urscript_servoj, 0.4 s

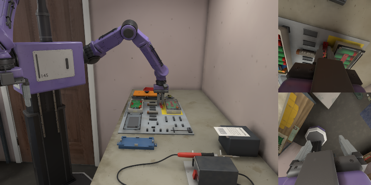R joints 169 -16 -13 121 40 -63 -8, 415 -280 229, 0 0 -100, 0 -100 0, 94. L joints 126 19 -43 98 54 -44 70, 367 570 23, 0 0 -100, 70 71 -1, 15. Torso joints 749. Base. Camera 1125 -410 439, -67 69 -27, 72 70 -1
servoj([2.9530, -0.2853, -0.2328, 2.1201, 0.6941, -1.0953, -0.1340]) # right
rq_move(0) # right
servoj([2.1977, 0.3326, -0.7527, 1.7147, 0.9427, -0.7644, 1.2153]) # left
rq_move(213) # left
set_torso([0.749])
set_base([0.000, 0.000, 0.0000])

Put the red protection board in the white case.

servoj([2.9529, -0.2849, -0.2333, 2.1206, 0.6939, -1.0946, -0.1349]) # right
servoj([2.2099, 0.3242, -0.7617, 1.7199, 0.9398, -0.7759, 1.2232]) # left
rq_move(221) # left
set_base([0.000, 0.000, 0.0001])
